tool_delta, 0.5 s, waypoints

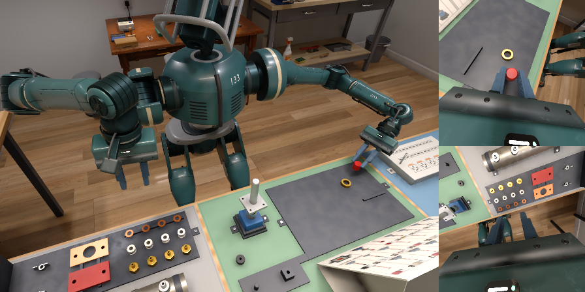R -181 441 370, -5 100 -1, -96 -5 -28, 36. L 488 677 651, -60 68 -42, -56 1 83, 25. Base. Camera 1539, 0 68 74, 100 0 0

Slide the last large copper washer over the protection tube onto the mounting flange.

R500500500 L479498518501500499494 B500500500
